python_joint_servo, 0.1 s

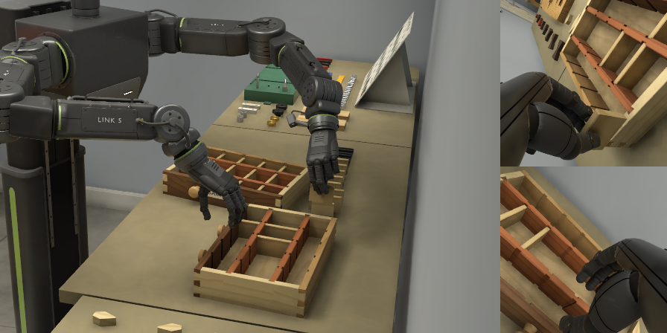R joints 93 59 -99 107 67 -52 40, 562 -221 124, 1 1 -100, 96 29 1, 39, tips 13 14 104, 18 65 106, 3 65 105, -10 65 103, -23 67 91. L joints 95 19 -106 64 115 -40 -48, 659 24 118, 28 6 -96, -21 98 0, 3, tips 13 -31 105, 20 -47 105, 6 -46 106, -9 -34 48, -18 -34 44. Torso joints 727. Base. Camera 1194 -1267 720, -45 81 -38, 87 50 4
right.servo_j([1.628, 1.032, -1.724, 1.872, 1.165, -0.913, 0.700])
right.gripper.move(0.039)
right.move_thumb(0.013, 0.014, 0.104)
right.move_index(0.018, 0.065, 0.106)
right.move_middle(0.003, 0.065, 0.105)
right.move_ring(-0.010, 0.065, 0.103)
right.move_little(-0.023, 0.067, 0.091)
left.servo_j([1.654, 0.340, -1.855, 1.117, 2.004, -0.703, -0.843])
left.gripper.move(0.003)
left.move_thumb(0.013, -0.031, 0.105)
left.move_index(0.020, -0.047, 0.105)
left.move_middle(0.006, -0.046, 0.106)
left.move_ring(-0.009, -0.034, 0.048)
left.move_little(-0.018, -0.034, 0.044)
torso.move(0.727)
base.move(0.000, 0.000, 0.000)

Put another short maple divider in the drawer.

right.servo_j([1.627, 1.032, -1.724, 1.872, 1.164, -0.912, 0.700])
right.move_thumb(0.012, 0.014, 0.104)
right.move_middle(0.003, 0.064, 0.105)
right.move_ring(-0.010, 0.066, 0.103)
left.servo_j([1.597, 0.125, -1.813, 0.848, 2.035, -0.750, -0.904])
left.gripper.move(0.000)
left.move_thumb(0.013, -0.046, 0.100)
left.move_index(0.018, -0.040, 0.103)
left.move_middle(0.005, -0.037, 0.101)
left.move_little(-0.017, -0.034, 0.043)
